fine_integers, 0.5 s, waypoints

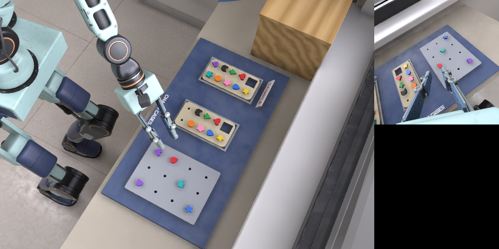R 488 -18 88, 53 -27 -80, -47 -88 -1, 32. Camera 672 -401 1098, -13 39 -91, 94 35 2
48806,-1778,8843,27663,-7010,9259,3185

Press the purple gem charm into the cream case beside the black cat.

44997,-12438,7461,23920,-13227,7876,3186
